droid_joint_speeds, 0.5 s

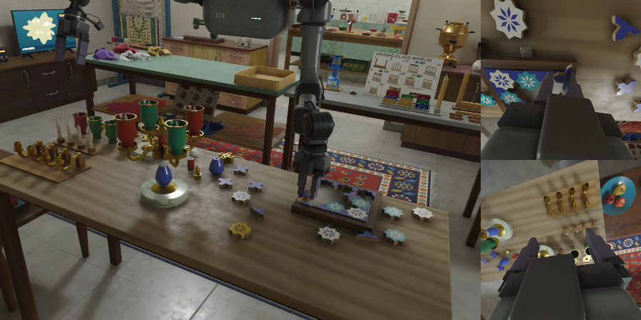R joints 109 92 -102 121 -82 -7 130, 404 -473 358, 31 -3 -95, -19 -98 -3, 94. L joints 3 4 9 94 25 -98 -49, 434 359 71, 1 0 -100, -27 -96 0, 30. Torso joints 515. Base. Camera 1406 461 605, -86 -28 -42, -33 94 6

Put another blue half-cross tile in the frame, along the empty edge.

[0.00, 0.00, 0.00, 0.00, 0.00, 0.00, 0.00, 0.00, -0.30, -0.05, 0.08, 0.28, 0.14, 0.02, 0.07, 0.73, 0.000, 0.000, 0.000, 0.000]
